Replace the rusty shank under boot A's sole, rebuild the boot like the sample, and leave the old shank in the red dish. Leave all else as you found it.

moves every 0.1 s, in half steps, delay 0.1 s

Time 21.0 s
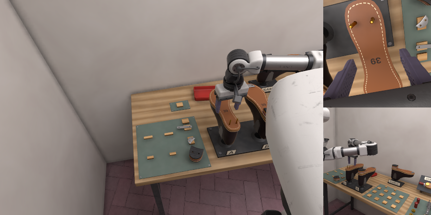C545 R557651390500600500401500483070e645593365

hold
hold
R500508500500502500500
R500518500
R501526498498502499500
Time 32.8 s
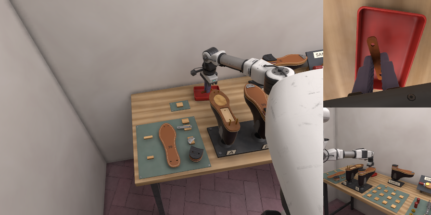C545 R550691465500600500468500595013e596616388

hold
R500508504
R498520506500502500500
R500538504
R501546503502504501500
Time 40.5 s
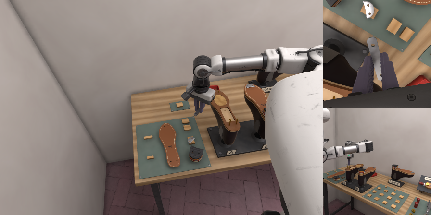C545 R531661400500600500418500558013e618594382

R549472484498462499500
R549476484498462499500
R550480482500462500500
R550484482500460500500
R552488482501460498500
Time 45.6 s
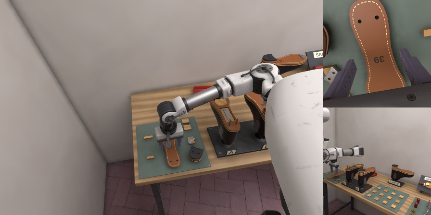C545 R496690373501600500402501482070e583612389

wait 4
R502500501
hold
hold
hold
R501508498
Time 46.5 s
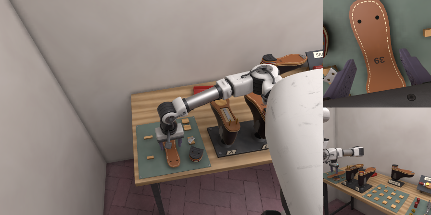C545 R496691373500600500402500482070e583613389

R501518498500498500500
R501528498
R498530499
R498524499
R500514500500500500460
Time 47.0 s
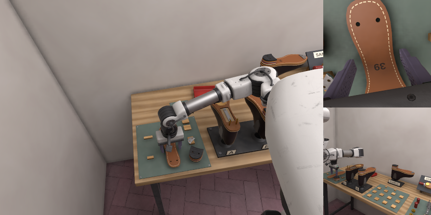C545 R496696373500600500402500481070e583615389

R500506500500500500460
R500504500500500500460
hold
hold
R500500500500500500460
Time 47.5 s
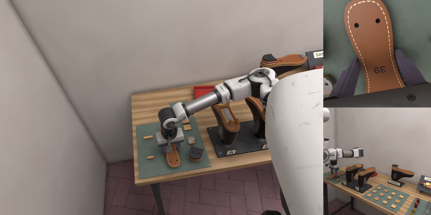C545 R496698373500600500402500481053e582616389

R500500500500500500490
R500500500500500500490
R500500500500500500490
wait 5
R500492500
R500480500
R504454500
R512432503
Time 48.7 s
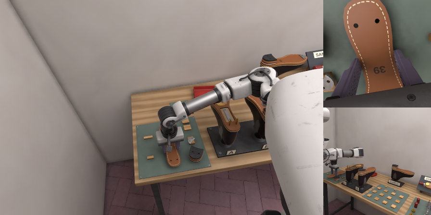C545 R496695373500600500402500481053e583615389

R527414510
R542408513500502500500
R556410517
R565418518
R572424521500500500500e584464485
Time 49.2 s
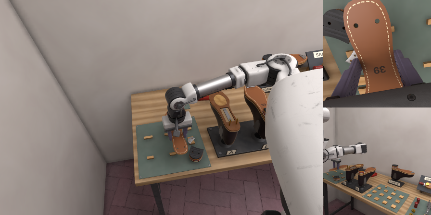C545 R506673376500600500402500482053e593603389

R577430521
R582436524
R586440525
R589446524
R591450525501502498500
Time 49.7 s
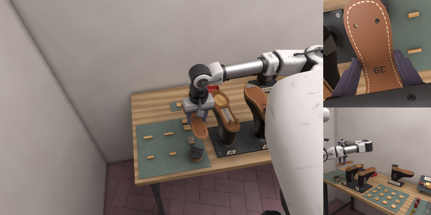C545 R527656381500600500402500482053e616594383

R592456526
R595462526
R594474525
R586486525
R562504519
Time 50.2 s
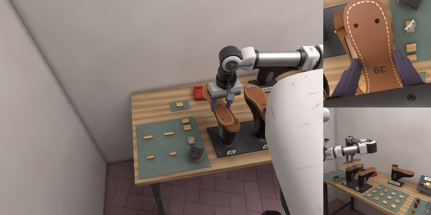C545 R551646388500600500402500483053e638591370

R537516509
R515514503
R503506502
hold
hold
R500500500
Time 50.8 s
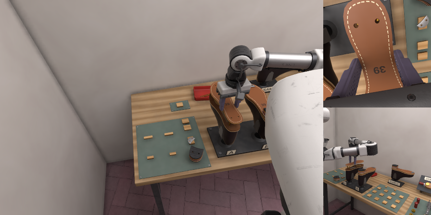C545 R558649390500600500402500483053e645593365

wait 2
R500502500
R500506500
R500514500
R500522500
R500532500
R500536500
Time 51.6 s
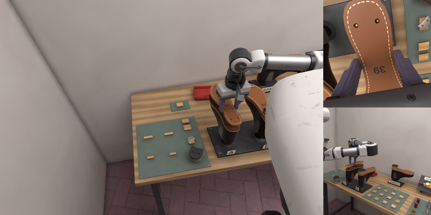C545 R558651390500600500402500483053e645594365

R498534499
R498526499
R500516500
hold
hold
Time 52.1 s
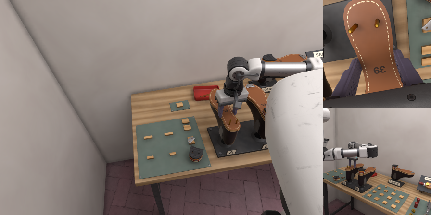C545 R558659390500600500401500483053e645598366

hold
R500500500500500500510
hold
hold
hold
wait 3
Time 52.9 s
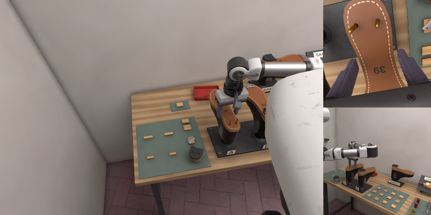C545 R558659390500600500401500483063e645598366

hold
R500490500
R498478499500502500511
R483460489500506500500
R462452473500510500500
R437454454500518500500
R419468441500522500500
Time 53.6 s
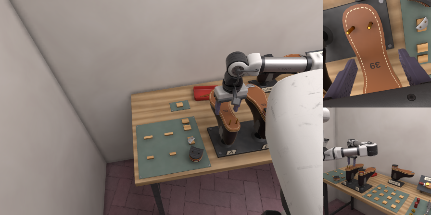C545 R554652388500600500401500487073e643594367

R411494435500524500500
R410520437499526502500
R420552443499526502500
R433576452499526502500
R452596464502526501500
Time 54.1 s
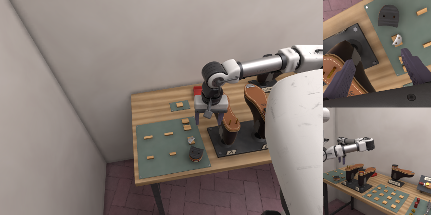C545 R533653372500600500400500509074e623589379

R466606475502526501500e451556528
R479606484499526502500e468560520
R487598491499524502500e480558513
R493574496499518502500e488540507
R498546499500514500500e495524504
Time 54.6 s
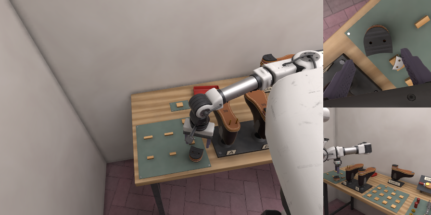C545 R524679366500600500405500531074e611601385

R500520500e499512502
Re497506501
hold
hold
R500516500
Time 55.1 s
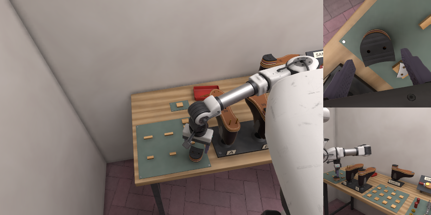C545 R524685366500600500407500537074e610605386

R498534499
R498552499
R498556499
R500542500
R500520500502500501460
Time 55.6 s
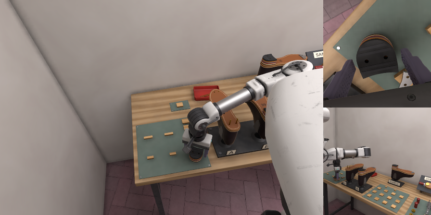C545 R524694365501600500407501537074e608610386

R500508500501500503460
R500504500499500502460
hold
hold
R500498500501500498460
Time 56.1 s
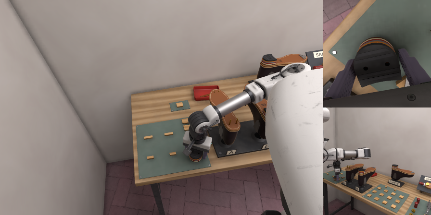C545 R524698365500600500407500537059e609612386

R500500500501500498490
R500500500500500500490
R500500500500500500490
hold
hold
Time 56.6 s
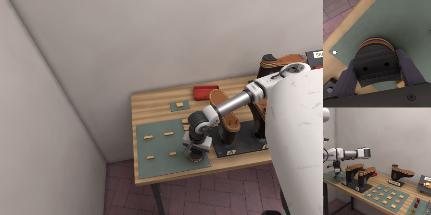C545 R524698365500600500407500537057e608612386

hold
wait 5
R500492500
R500480500
R500456500500496500500
R502434501500490500500
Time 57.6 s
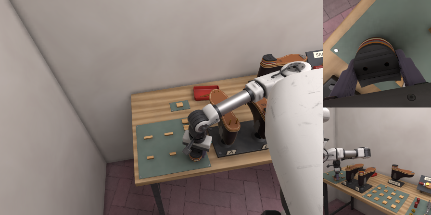C545 R524695366500600500407500537057e608610386

R508412503500486500500
R514402504500482500500
R520398506500480500500e537446483
R527400510500480500500e540450478
R537404512500480500500e549454472
